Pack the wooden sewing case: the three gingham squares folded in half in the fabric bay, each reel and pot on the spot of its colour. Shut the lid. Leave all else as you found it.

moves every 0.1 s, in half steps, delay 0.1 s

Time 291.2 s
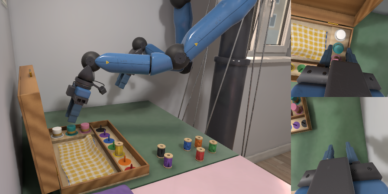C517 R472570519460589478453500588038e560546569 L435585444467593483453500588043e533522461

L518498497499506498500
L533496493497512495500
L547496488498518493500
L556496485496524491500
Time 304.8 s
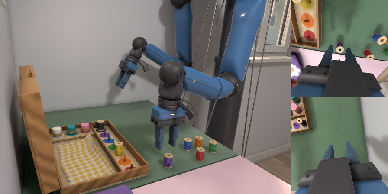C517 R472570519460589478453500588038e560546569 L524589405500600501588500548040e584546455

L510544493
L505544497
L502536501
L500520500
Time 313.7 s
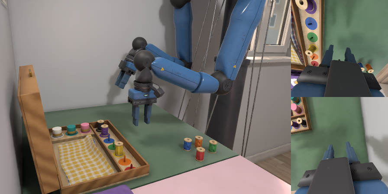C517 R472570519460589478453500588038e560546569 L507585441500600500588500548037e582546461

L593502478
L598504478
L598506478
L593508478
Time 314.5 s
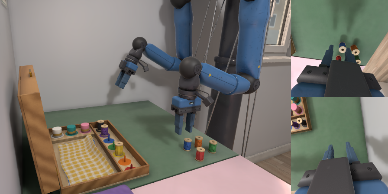C517 R472570519460589478453500588038e560546569 L543588433500600500588500548037e610546474

L516542496
L507544498
L502536499
L500520500
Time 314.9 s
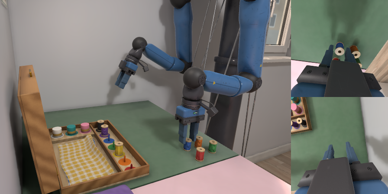C517 R472570519460589478453500588038e560546569 L545597432500600500588500548037e612545476

hold
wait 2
L500500500500500500484
hold
hold
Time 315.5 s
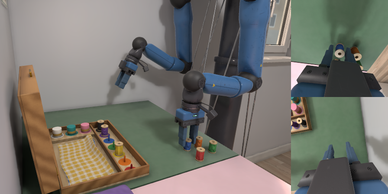C517 R472570519460589478453500588038e560546569 L545598432501600500588500548037e612545476

L500498500
hold
hold
L500500500500500500495
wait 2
L500476500
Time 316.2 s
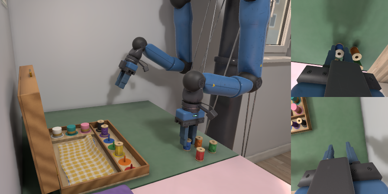C517 R472570519460589478453500588038e560546569 L545598432501600500588500548025e612545476

L499454502
L496448501
L489452501
L470464502
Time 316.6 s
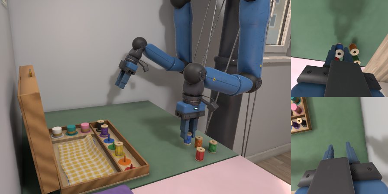C517 R472570519460589478453500588038e560546569 L545589432500600500588500548025e610546474

L451476505
L429484507
L410488508
L400490507
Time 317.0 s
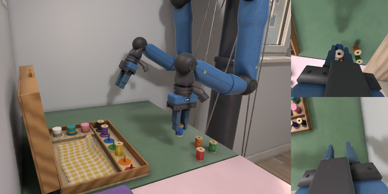C517 R472570519460589478453500588038e560546569 L532584434501600500588499548025e598547467

L396492508
L400494509
L406496509
L406498509
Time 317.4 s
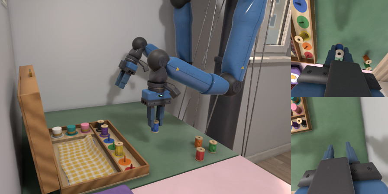C517 R472570519460589478453500588038e560546569 L510582435501600500588499548025e579546460

L404500510
L402502510
L404502508
L413504507
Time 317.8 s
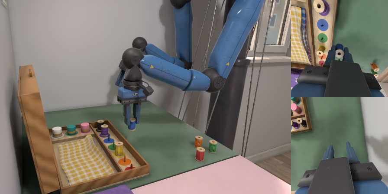C517 R472570519460589478453500588038e560546569 L488583437501600500588499548025e561540457

L428506507
L449510504
L468518503
L483526501
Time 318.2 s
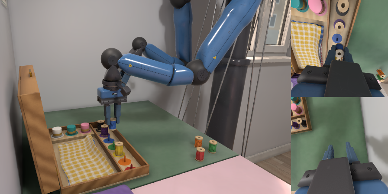C517 R472570519460589478453500588038e560546569 L475584438501600500588499548025e552535456

L494528500499500502500
L498520499
hold
hold
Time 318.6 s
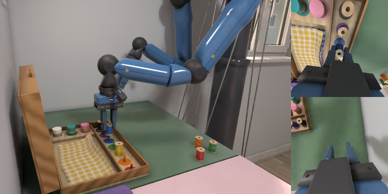C517 R472570519460589478453500588038e560546569 L472590439500600500588500548025e550534456

hold
hold
L502502501
L501504502
L501508502
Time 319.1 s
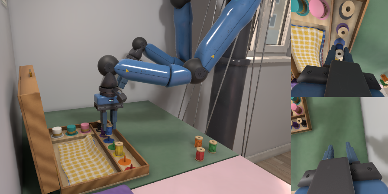C517 R472570519460589478453500588038e560546569 L472590439500600500588500548025e550535456

L500508500
L500508500
L500508500
L502510501
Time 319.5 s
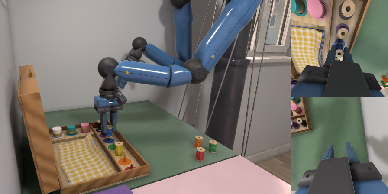C517 R472570519460589478453500588038e560546569 L472592439500600500588500548025e550535456

L500510500
L500508500
L500508500
L502510501
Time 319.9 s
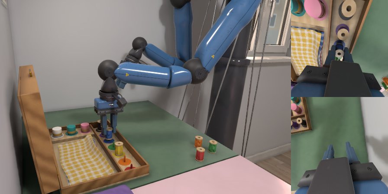C517 R472570519460589478453500588038e560546569 L472594439500600500588500548025e551535456

L500510500
L500508500
L500506500
L500504500
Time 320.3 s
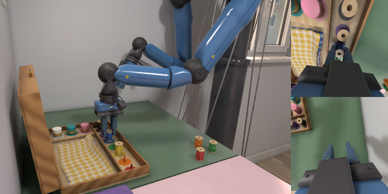C517 R472570519460589478453500588038e560546569 L472596439500600500588500548025e550535456

L500502500
hold
hold
L500502500500500500515
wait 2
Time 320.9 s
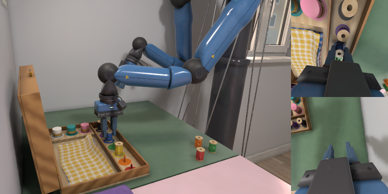C517 R472570519460589478453500588038e560546569 L472596439500600500588500548025e550534456

hold
hold
hold
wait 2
L500494500
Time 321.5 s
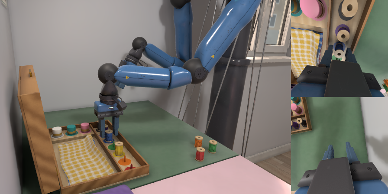C517 R472570519460589478453500588038e560546569 L472597439500600500588500548040e550535456

L500486500
L502476501
L502468501
L504466499
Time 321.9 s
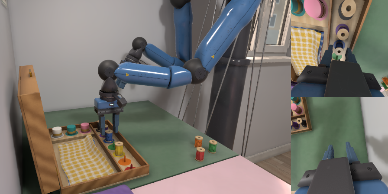C517 R472570519460589478453500588038e560546569 L473592439500600500588500548040e551535456

L506468500
L511474499
L511482499502500501500
L508490500
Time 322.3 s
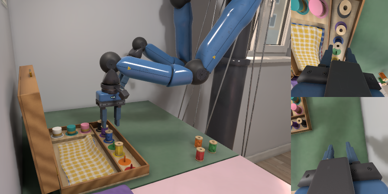C517 R472570519460589478453500588038e560546569 L475586439500600500588500548040e552536456

hold
hold
hold
hold
L516498500
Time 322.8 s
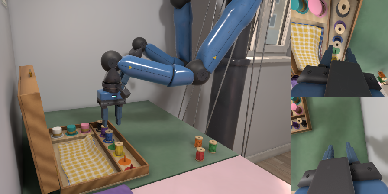C517 R472570519460589478453500588038e560546569 L475586439500600500588500548040e553536456

L537496500
L554496499
L567496498
L575498498
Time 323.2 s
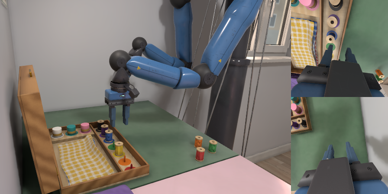C517 R472570519460589478453500588038e560546569 L486585439500600500588500548040e563541457

L577498499
L577498499
L577500499
L577500499498500499500
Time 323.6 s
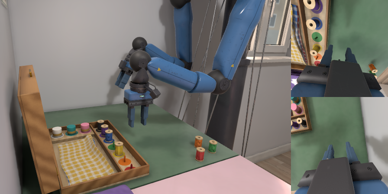C517 R472570519460589478453500588038e560546569 L503585438499600500588500548040e578545460

L579500499
L582500498
L585502499
L590504498
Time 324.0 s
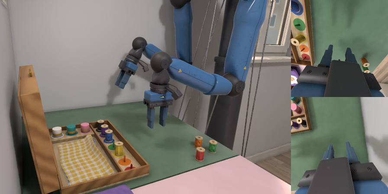C517 R472570519460589478453500588038e560546569 L521585438499600500588501548040e594547465

L594504497
L596504498
L594506499
L585510499
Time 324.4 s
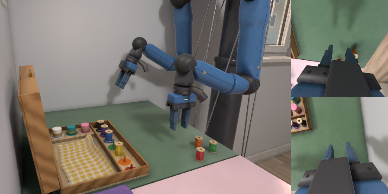C517 R472570519460589478453500588038e560546569 L540585438499600500588501548040e608546471

L573510500
L556512499
L540518499
L523532498
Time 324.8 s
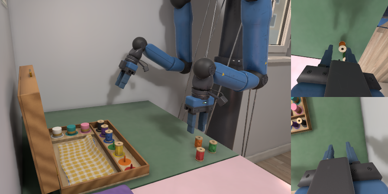C517 R472570519460589478453500588038e560546569 L554588438499600500588501548040e620543481

L513544499
L506544500
L502534501
L500518500
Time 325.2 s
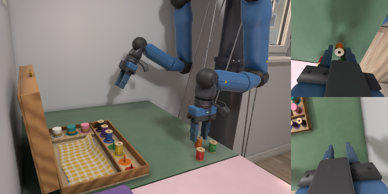C517 R472570519460589478453500588038e560546569 L557598438500600500588500548040e622541484

hold
L500500500
hold
L500500500500500500481
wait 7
